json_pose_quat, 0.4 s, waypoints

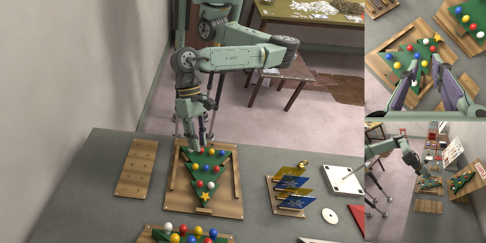R 788 -123 911, 53 18 -83, 57 -80 19, 28. Camera 1128 -213 1392, -66 7 -74, 6 100 4
{"arm": {"position": [0.788, -0.123, 0.911], "rotation": [0.002, 0.902, 0.318, 0.292], "gripper": 0.028}}

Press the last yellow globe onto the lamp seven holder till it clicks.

{"arm": {"position": [0.784, -0.122, 0.920], "rotation": [0.001, 0.902, 0.319, 0.291]}}
